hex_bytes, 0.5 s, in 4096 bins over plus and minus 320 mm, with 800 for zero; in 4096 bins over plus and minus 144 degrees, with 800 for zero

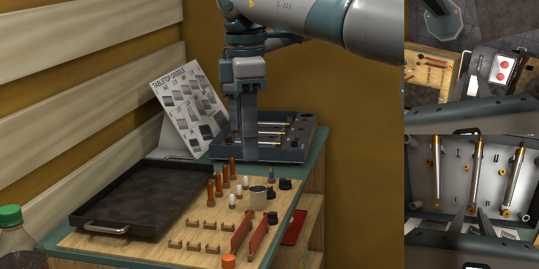R 85 601 1927, 0 100 0, -31 0 -95, 35. L 62 329 908, 0 100 0, 3 0 -100, 28. Base. Camera 1528, -2 31 95, 100 6 0

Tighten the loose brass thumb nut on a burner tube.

8027FF804802800868FFF800800800800800800C8D800800800
